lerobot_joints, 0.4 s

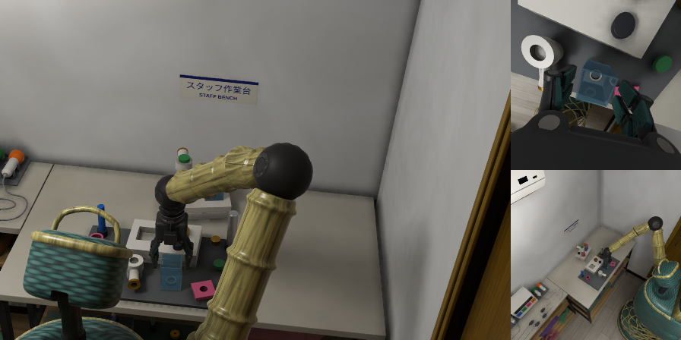R joints 155 18 25 121 -36 -49 42, 604 -128 100, 0 0 -100, 1 -100 0, 72. Torso joints 443. Camera -860 -258 1481, 81 -4 -59, 0 -100 7
{"j1.pos": 154.8, "j2.pos": 18.4, "j3.pos": 25.4, "j4.pos": 120.6, "j5.pos": -36.0, "j6.pos": -48.5, "j7.pos": 42.3, "grip.pos": 65, "t1.pos": 442.7}

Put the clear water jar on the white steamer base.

{"j1.pos": 153.3, "j2.pos": 18.0, "j3.pos": 24.9, "j4.pos": 121.3, "j5.pos": -37.5, "j6.pos": -46.3, "j7.pos": 43.4, "grip.pos": 65, "t1.pos": 443.5}
